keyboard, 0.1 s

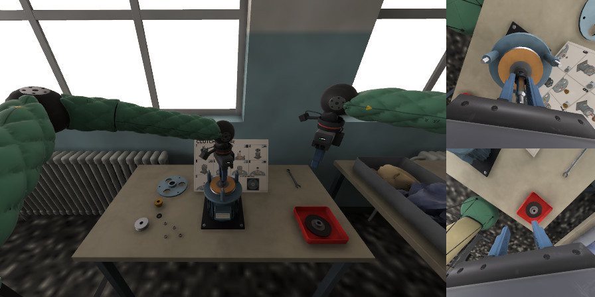R 325 333 480, 0 100 0, 64 0 77, 46. L -2 474 568, 0 100 0, -33 0 94, 24. Base. Head 0 30. Camera 705, 0 51 86, 100 0 0

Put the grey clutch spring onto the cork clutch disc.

L> f4 x24
